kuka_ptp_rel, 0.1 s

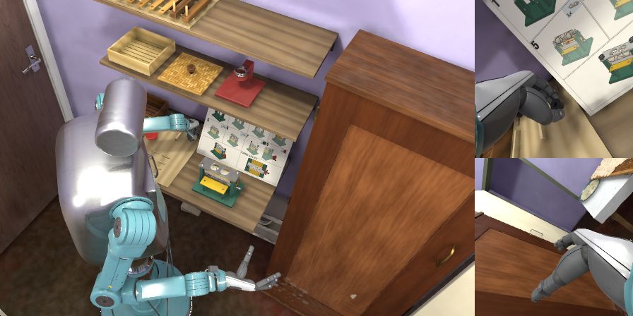R joints -26 3 24 132 40 -24 85, 396 -348 312, 87 48 14, 50 -81 -31, 96, tips 15 -12 123, 21 106 124, 4 106 125. L joints -11 32 1 105 -1 -68 61, 367 454 57, 3 2 -100, -68 -74 -3, 21, tips 15 -30 124, 21 -66 125, 4 -65 125. Torso joints 487. Base. Camera 44 -839 1534, 26 58 -77, 95 -31 8

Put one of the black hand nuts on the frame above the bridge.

R: PTP_REL {A1 0.10, A2 -0.02, A3 0.04, A4 0.03, A5 -0.06, A6 -0.14, A7 0.05}
L: PTP_REL {A1 -1.13, A2 -0.42, A3 -0.09, A4 5.26, A5 -2.26, A6 -2.83, A7 0.77}
L: GRIP(5.8)
